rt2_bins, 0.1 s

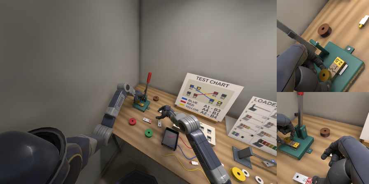R 495 -2 127, 5 60 -80, 100 -9 0, 26, tips 15 18 124, 15 75 126, 6 43 74, -10 40 66, -22 39 59. L 614 177 61, -1 0 -100, -82 57 1, 13, tips 15 -27 124, 15 -66 125, 6 -44 74, -10 -40 65, -21 -39 59. Base. Camera 114 25 665, 70 21 -68, 29 -96 0

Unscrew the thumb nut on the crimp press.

0 128 128 128 128 128 128 185 128 128 128 128 128 128 128 128 128 128 128 128 128 128 128 128 128 128 128 128 168 255 128 126 127 128 130 127 128 128 127 128 128 127 128 128 127 128 128 128
